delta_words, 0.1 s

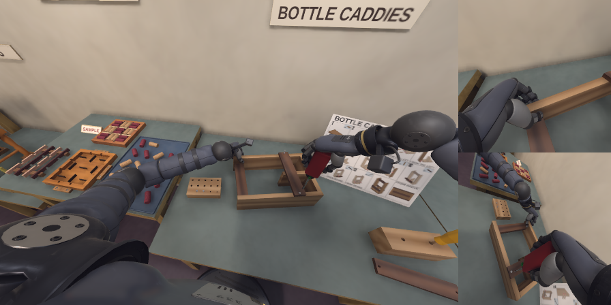R 259 368 282, 1 100 1, -67 0 74, 35, tips 2 22 123, 22 69 125, 5 73 126, -12 77 122, -27 68 109. L 62 566 488, 43 90 3, 6 0 -100, 14, tips 15 -30 124, 21 -58 125, 4 -60 125, -13 -59 121, -28 -60 109. Base. Head 20 47. Camera 652, 0 73 68, 100 0 0

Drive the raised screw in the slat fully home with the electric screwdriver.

R left 1 up 1 away 2 tipaway 0 close 15t505534489i499481494m500488497r500495499l500500500 L right 0 tipaway 0 close 14t501490498i500505498m500501500r501503499l500501500 B500500500
